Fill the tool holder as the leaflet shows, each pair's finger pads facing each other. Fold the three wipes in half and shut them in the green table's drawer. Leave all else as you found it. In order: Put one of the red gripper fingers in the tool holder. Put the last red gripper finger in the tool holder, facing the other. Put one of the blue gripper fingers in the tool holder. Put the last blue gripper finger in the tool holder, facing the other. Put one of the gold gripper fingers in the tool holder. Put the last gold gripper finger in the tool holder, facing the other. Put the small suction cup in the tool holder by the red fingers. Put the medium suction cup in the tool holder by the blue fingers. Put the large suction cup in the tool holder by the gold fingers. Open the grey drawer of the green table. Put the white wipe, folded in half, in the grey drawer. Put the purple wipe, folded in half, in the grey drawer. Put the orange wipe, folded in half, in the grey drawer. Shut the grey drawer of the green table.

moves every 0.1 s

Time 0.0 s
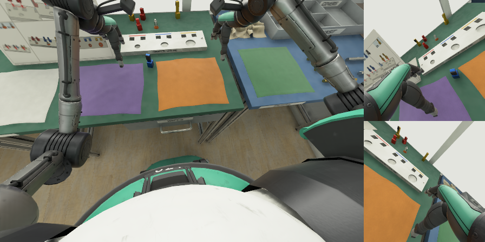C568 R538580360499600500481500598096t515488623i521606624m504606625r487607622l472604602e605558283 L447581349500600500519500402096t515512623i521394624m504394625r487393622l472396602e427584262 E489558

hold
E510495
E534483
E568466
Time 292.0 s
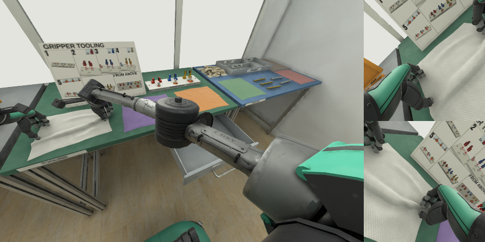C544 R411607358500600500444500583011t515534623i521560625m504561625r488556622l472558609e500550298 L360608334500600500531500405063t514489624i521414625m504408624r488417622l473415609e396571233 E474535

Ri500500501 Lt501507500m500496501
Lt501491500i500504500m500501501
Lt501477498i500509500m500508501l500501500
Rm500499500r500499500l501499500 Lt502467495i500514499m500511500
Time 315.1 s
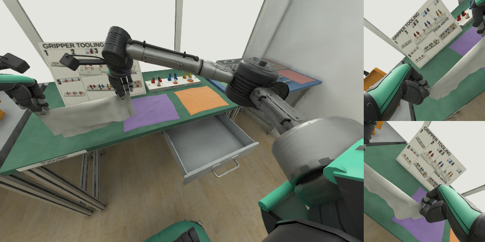C544 R446569350498600504445496583000t516541623i521556626m503556625r488550622l472551609e547535320 L395569325499600504531504405000t515466623i520452625m503455624r487453622l473452609e394569230 E474535

R525499497501500500500 L525499497
R525500497 L525499497
R525500497501500501500 L525500497501501500500
R525499497 L525500497
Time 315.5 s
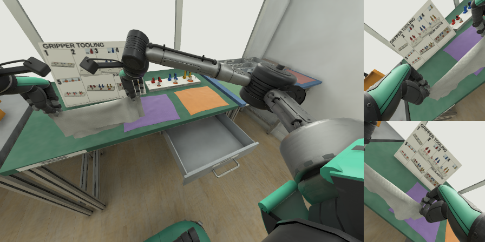C544 R458569348497600506445494583000t516541623i521556626m503556625r488550622l472551609e558536320 L407569324497600505531506405000t515466623i520452625m503455624r487453622l473452609e396571231 E474535

R525499497 L525499497501500500500
R525500497501500500500 L525499497501500501500
R525500497 L525500497501500501500
R525500496501500500500e526498493 L525500497
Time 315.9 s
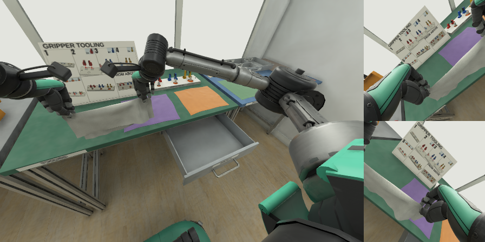C544 R469569347496600507445492583000t516541623i521556626m503556625r488550622l472551609e569537318 L418569323496600507531508405000t515466623i520452625m503455624r487453622l473452609e398573233 E474535

R525499496i498484493 L526500497501500500500
R525499497501500500500 L525499497
R524500497 L524500497501501501500
R520500498 L520499498
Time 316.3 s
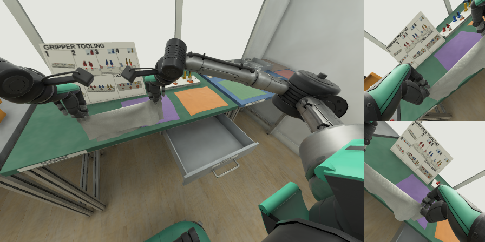C544 R479569346496600509445490583000t515541623i519556625m503555625r488550622l472551609e580537315 L429569322496600509530510405000t515466623i520452625m503455624r487453622l473452609e401575236 E474535

R514500499500500500500 L514500498
R507500499 L507499499
hold
hold
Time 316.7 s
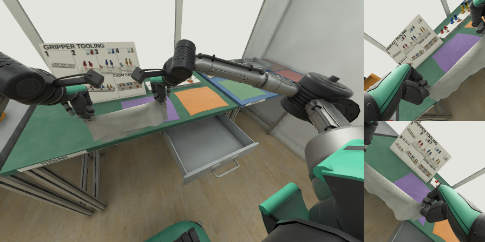C544 R483569346496599509445490583000t515541623i519556625m503555625r488550622l472551609e584538313 L433569321496599509530510405000t515466623i520452625m503455624r487453622l473452609e402575238 E474535

hold
L500500499
R501499500
hold
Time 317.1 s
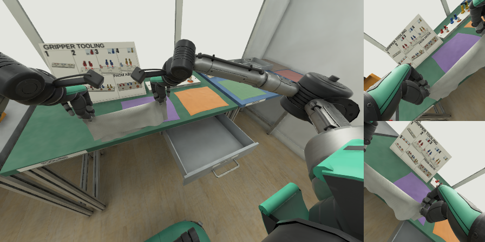C544 R483569346496600509445490583000t515541623i519556625m503555625r488550622l472551609e584538313 L433569321496599509530510405000t515466623i520452625m503455624r487453622l473452609e402575238 E474535

hold
hold
hold
hold
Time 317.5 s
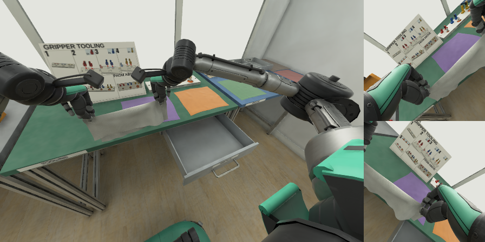C544 R483569346496600509445490583000t515541623i519556625m503555625r488550622l472551609e584538313 L433569321496599509530510405000t515466623i520452625m503455624r487453622l473452609e402575238 E474535

hold
B500498500
B500492500
B501483501
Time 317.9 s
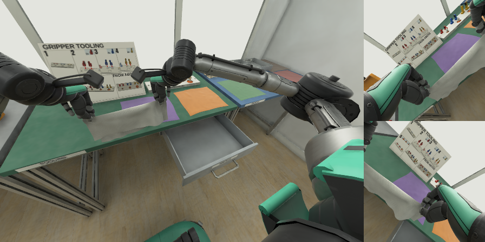C544 R483569346496600509445490583000t515541623i519556625m503555625r488550622l472551609e584538313 L433569321496599509530510405000t515466623i520452625m503455624r487453622l473452609e402575238 E474535

B502474501
B502465501
B502457501
B503450501
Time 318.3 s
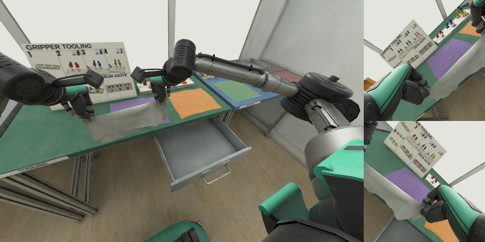C544 R483569346496600509445490583000t515541623i519556625m503555625r488550622l472551609e582538312 L433569321496599509530510405000t515466623i520452625m503455624r487453622l473452609e400575237 E474535

B504445501
B504441502
B503438502
B503437502
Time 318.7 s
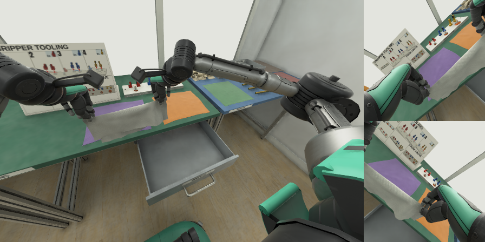C544 R483569346496600509445490583000t515541623i519556625m503555625r488550622l472551609e581537311 L433569321496600509530510405000t515466623i520452625m503455624r487453622l473452609e399575236 E474535

B504437501
B504439501
B503443502
B503448502
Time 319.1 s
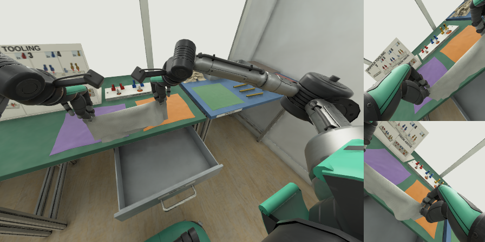C544 R483570345496600509445490583000t515541623i519556625m503555625r488550622l472551609e583537313 L432569321495599509530510405000t515466623i520452625m503455624r487453622l473452609e402575237 E474535

B503454501
B502461501
B502469501
B501478500
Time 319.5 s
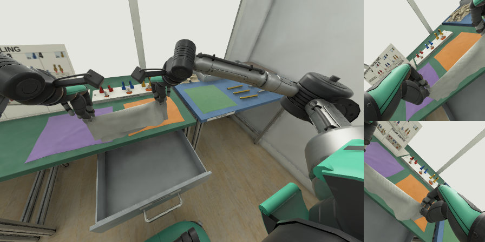C544 R483569345496600509445490583000t515541623i519556625m503555625r488550622l472551609e583537313 L432569321495599509530510405000t515466623i520452625m503455624r487453622l473452609e402575237 E474535

B501488500
hold
hold
hold
